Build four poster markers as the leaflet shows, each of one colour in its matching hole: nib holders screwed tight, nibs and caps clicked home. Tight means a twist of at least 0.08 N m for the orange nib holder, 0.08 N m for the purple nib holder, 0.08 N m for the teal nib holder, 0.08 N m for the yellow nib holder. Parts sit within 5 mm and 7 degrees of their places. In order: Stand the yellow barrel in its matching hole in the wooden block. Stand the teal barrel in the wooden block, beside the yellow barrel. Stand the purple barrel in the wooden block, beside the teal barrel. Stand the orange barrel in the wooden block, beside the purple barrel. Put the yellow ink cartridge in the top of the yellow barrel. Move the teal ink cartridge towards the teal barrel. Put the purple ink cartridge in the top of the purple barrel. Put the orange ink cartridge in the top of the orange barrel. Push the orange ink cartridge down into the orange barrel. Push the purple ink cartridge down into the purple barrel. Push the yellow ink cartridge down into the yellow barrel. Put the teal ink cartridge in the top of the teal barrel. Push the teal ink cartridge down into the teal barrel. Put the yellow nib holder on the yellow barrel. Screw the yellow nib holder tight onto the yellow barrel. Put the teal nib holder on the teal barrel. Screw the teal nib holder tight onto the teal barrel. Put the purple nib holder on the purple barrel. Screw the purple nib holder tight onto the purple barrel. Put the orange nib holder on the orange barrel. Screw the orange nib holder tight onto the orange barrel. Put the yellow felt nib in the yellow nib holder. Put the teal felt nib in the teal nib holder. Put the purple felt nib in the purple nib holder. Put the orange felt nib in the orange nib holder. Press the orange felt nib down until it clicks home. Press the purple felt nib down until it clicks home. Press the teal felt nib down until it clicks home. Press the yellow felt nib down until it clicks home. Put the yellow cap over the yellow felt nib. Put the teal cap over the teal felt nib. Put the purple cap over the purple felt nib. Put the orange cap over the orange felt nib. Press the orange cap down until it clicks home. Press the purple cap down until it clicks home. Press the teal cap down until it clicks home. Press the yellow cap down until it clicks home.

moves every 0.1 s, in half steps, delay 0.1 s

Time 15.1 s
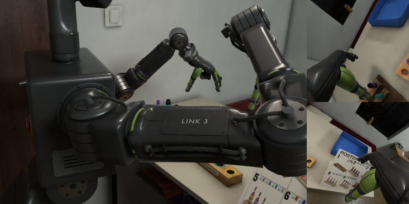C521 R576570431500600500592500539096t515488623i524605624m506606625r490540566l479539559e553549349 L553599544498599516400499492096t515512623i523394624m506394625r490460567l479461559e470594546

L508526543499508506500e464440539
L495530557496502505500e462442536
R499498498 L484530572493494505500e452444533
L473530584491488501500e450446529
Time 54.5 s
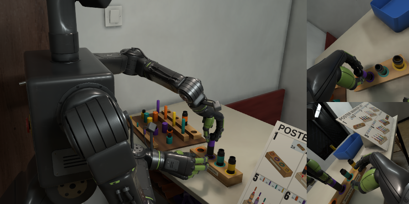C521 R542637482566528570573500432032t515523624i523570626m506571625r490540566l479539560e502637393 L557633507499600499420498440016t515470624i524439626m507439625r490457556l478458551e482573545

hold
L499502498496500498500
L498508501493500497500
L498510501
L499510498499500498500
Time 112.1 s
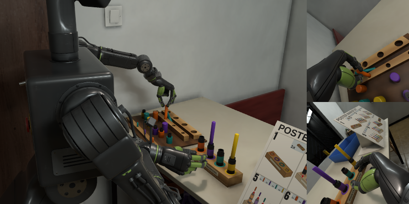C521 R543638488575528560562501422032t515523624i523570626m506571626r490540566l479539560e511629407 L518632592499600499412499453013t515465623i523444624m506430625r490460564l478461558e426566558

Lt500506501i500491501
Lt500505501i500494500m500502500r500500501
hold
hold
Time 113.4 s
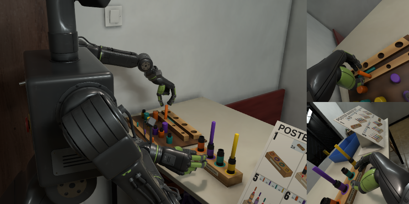C521 R543638488575528560562501422032t515523624i523570626m506571626r490540566l479539560e511629407 L518635592499600500412499453023t515473624i523434625m506434625r490460566l478461559e427566558

L499530498
L499528498
L498526497t500496500i501503500m501504500
L498516497
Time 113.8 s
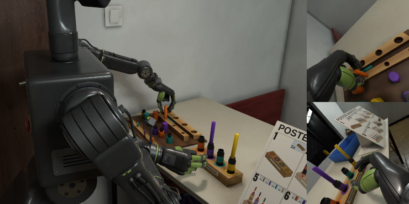C521 R543638488575528560562501422032t515523624i523570626m506571626r490540566l479539560e511629407 L518642593500600500412499453022t515472624i523435625m506435625r490460566l478461559e429568559

L498508497t500496500
Lt500496500i500503500m500504500
L501498497i500503500m500504500
Lt500497500i500503500m500504500
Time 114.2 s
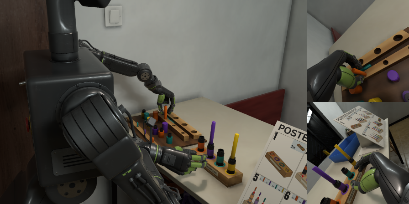C521 R543638488575528560562501422032t515523624i523570626m506571626r490540566l479539560e511629407 L518643592499600500412499453012t515467624i524439625m507440625r490460566l478461559e429568559

Lt500497500i500504500m500504500
Lt500496500m500504500
Lt499500500i500504500m499500500
L499494498t499501500i500504500
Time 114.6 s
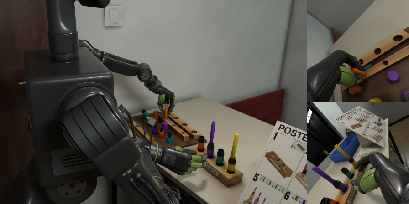C521 R543638488575528560562501422032t515523624i523570626m506571626r490540566l479539560e511629407 L518643592500600500412499453008t515465625i524442625m507443625r490460566l478461559e429568559

L499476498t500498499i499500500m500501499
L499454496t501491498i499501499m500504499r500500499
L502428492t502486496i499503498m500506498r500500497l501500497
L503414483500498500500t501490497
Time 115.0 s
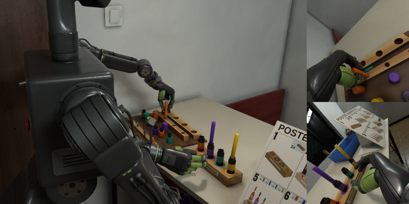C521 R543638488575528560562501422032t515523624i523570626m506571626r490540566l479539560e511629407 L518635592500600500412500453005t515463624i524442625m506444625r490460564l478461558e427567558

L516414455500494500500t501490497i499506498r500500497e491480501
L528432428500492500500t501491497r500500497l501499498e505482504
L538448411500492500500l501499498
L541462404498492501500t501489497i498506498m500505498r500500497l500499498
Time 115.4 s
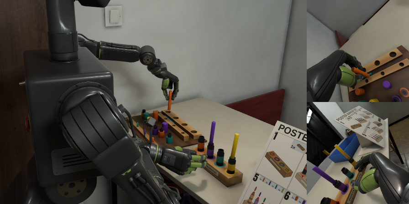C521 R543638488575528560562501422032t515523624i523570626m506571626r490540566l479539560e511629407 L524620579500600500414500449005t515463624i524442625m506444625r490460561l479460555e427563559

L542470401498490501500t502488496i498507498m500506497r500499497l500500498
L542478401500490500500t502486495m499507497l500500498
L542482399500492500500i498508497r500499498l500499498
L541486397500492500500r500499498l500499498e566496501
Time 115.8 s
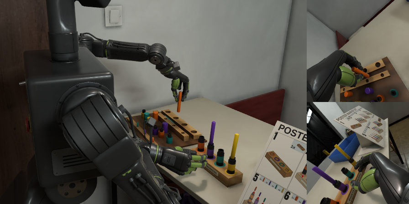C521 R543638488575528560562501422032t515523624i523570626m506571626r490540566l479539560e511629407 L533615558499600500418499443004t516462624i524442625m506445625r490459558l478459553e438563559

L542490399500492500500e574494498
L544492397500492500500e581494491
L542498399498492501500t501487495m500505497r500499499l500499499e588498486
L541502400498492501500e589500481
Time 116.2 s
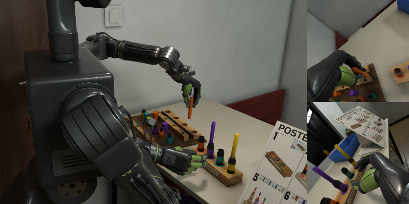C521 R543638488575528560562501422032t515523624i523570626m506571626r490540566l479539560e511630408 L542615537499600500421499438004t516462624i523442625m505446624r490458556l478459551e455562558

L538510406500492500500e587504475
L533518417500492500500e579512470
L522526447e548512482
L509526474499498498500
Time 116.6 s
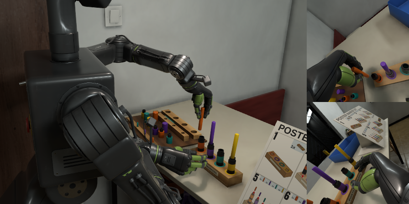C521 R543638488575528560562501422032t515523624i523570626m506571626r490540566l479539560e511629408 L549618520499600500425499434004t515462624i523442625m505446624r490458556l478458551e471563552

L500518493
hold
L499498498
hold
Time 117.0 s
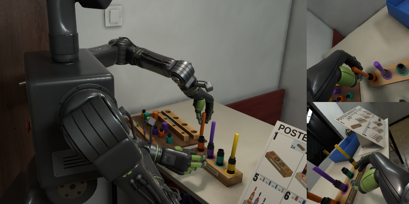C521 R543638488575528560562501422032t515523624i523570626m506571626r490540566l479539560e511630408 L550621520499600499425499434004t515462624i523442625m505446624r490458556l478458551e472565552

L499498496502500499500
L498500497504500495500
L497504495505500489500
L497504495
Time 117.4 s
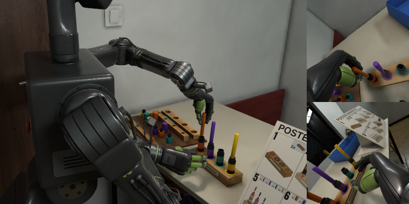C521 R543638488575528560562501422032t515523624i523570626m506571626r490540566l479539560e511630408 L550622520503600501425503434004t515462624i523442625m505445624r490458556l478458551e471565552

L498504497
L499504498502500499500
L499504498
L499504496t500487496m500505498r499499500
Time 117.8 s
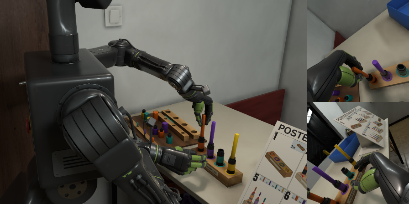C521 R543638488575528560562501422032t515523624i523570626m506571626r490540566l479539560e511630408 L549623519505600502425505434004t515462624i523442625m505445624r490458556l478458551e471566552

L499504496
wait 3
L499498498t500491497i499506498m500504498
Lt500497499i500502499m500501499
Lt500501500i500499500m500499500
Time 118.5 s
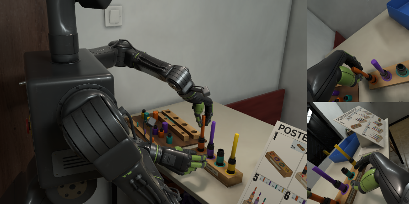C521 R543638488575528560562501422032t515523624i523570626m506571626r490540566l479539560e511630408 L549623519505600502425505434004t515463624i523442625m505445624r490457556l478458551e471567552

Lt500503500i500497500m500497500
Lt500505500i500495500m500495500
L501498497t500509500i500491500m500489501r500502504l501502503
Li500494500m501491501r500501504l501503504
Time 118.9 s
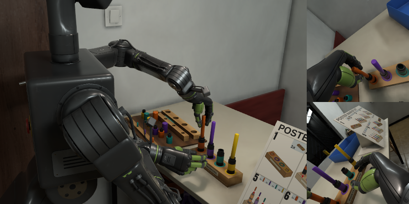C521 R543638488575528560562501422032t515523624i523570626m506571626r490540566l479539560e511630408 L549624519505600502425505434012t515467624i524438625m505441624r490457556l478458551e471567552

Lt500505500i500498500r500502507l500501504
L498492497m501499500l500501503
L498468497r500500504
L499442498r500500502l500500502
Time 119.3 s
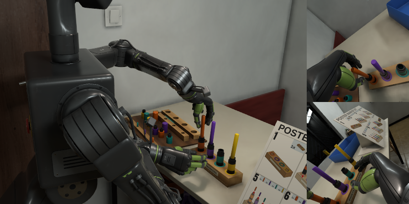C521 R543638488575528560562501422032t515523624i523570626m506571626r490540566l479539560e511630408 L549623519505600502425505434024t515473624i524434625m506434625r490460563l478460556e471566552

L499430498r500500502l501500502
L501434497r500500502
L501456497l501500502
Lr500500501
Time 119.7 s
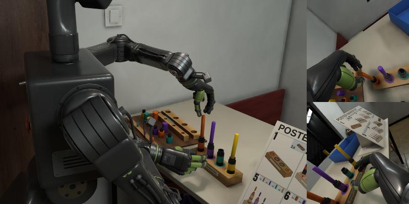C521 R543638488575528560562501422032t515523624i523570626m506571626r490540566l479539560e511630408 L550609519505600502425505434024t515473624i524434625m506434625r490459565l479461558e471561552

hold
Ll500501501
L498498497
hold
Lt505498501i501495501m500499500
